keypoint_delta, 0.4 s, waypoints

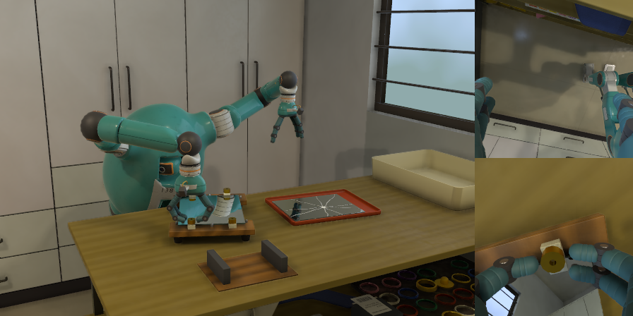R -136 575 1444, 0 100 -1, -99 0 16, 29, tips 0 -24 129, 12 23 131, -12 22 130. L 203 469 2120, 0 100 1, -79 0 -61, 126, tips 0 75 145, 12 -74 147, -12 -74 147. Base. Camera 640, 0 26 97, 100 0 0

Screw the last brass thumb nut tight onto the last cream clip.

R500500501487501541512501459t500500500i500501500m500500500 L500500500 B500500500
